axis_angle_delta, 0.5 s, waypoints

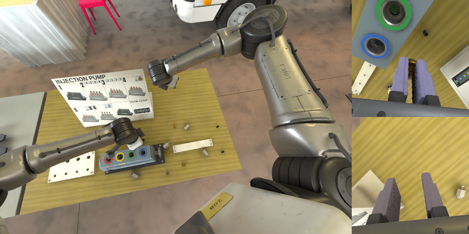R 553 -240 267, 25 -42 -87, -86 -51 0, 33. L 410 46 194, 1 0 -100, 100 -1 1, 10. Base. Camera 207 -33 791, 31 -22 -93, -57 -82 0

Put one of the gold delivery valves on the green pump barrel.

right position: 0.0 0.0 0.1
left position: -3.0 5.9 -0.6; rotation: 0.39 0.92 0.05 0.7; gripper: 0.0
base: -0.1 0.0 0.0
